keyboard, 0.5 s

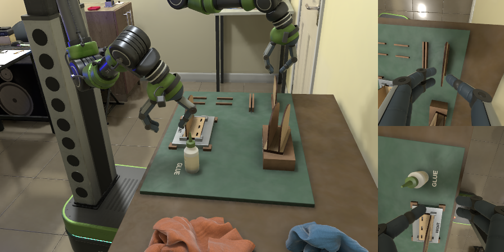R -77 440 774, 0 100 1, -100 0 -4, 51, tips 0 -34 131, 12 33 132, -12 33 132. L 278 408 1094, -13 99 2, 98 13 -17, 18, tips 0 18 145, 12 -17 147, -12 -18 147. Base. Camera 561, -3 49 87, 100 5 0

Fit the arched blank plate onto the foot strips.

L> d1 f30 w2
